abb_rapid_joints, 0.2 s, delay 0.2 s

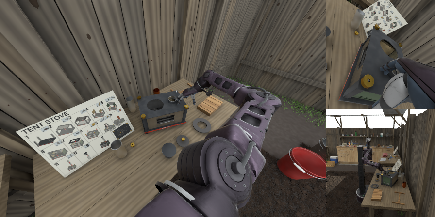R joints 115 108 -119 77 119 -68 -72, 294 -553 903, 0 0 -100, 83 55 0, 81, tips 12 -10 103, 20 89 104, 6 89 105, -9 34 59, -18 32 55. Torso joints 650. Base. Head -52 46. Camera 99 -67 1373, 43 -55 -72, -79 -62 0
MoveAbsJ [114.7,108.4,-119.2,76.7,119.1,-68.2,-72.0], vmax, fine, tool0;
g_MoveTo 80.6;
Set_thumb [12.4,-10.4,103.1];
Set_index [19.9,88.8,104.1];
Set_middle [5.5,88.8,105.1];
Set_ring [-8.5,33.7,59.1];
Set_little [-17.9,32.3,55.0];
Set_torso [650.5];
Set_base [0.0,0.0,0.0];
Set_head [-52.0,45.9];

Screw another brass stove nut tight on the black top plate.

MoveAbsJ [114.0,109.8,-118.0,79.4,118.0,-67.9,-70.6], vmax, fine, tool0;
g_MoveTo 62.2;
Set_thumb [12.5,3.1,104.1];
Set_index [19.9,73.3,104.9];
Set_middle [5.5,77.6,105.2];
Set_ring [-8.7,34.2,55.6];
Set_little [-18.0,32.5,49.6];
Set_base [0.0,-0.1,0.0];
